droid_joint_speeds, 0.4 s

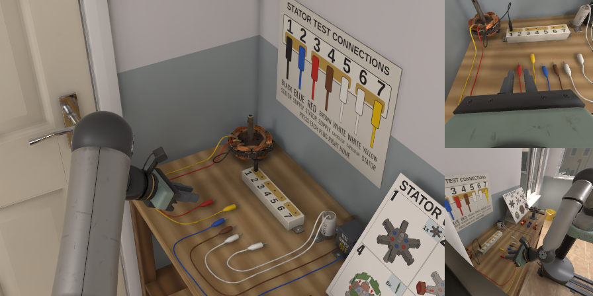R joints 33 54 11 92 85 -54 136, 561 -417 877, 4 -82 -57, -100 -5 0, 21. Torso joints 528. Camera -467 28 1859, 71 -37 -60, -47 -88 -2

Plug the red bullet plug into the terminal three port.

[0.07, 0.11, 0.01, -0.12, -0.06, 0.03, -0.03, 0.81, -0.002]
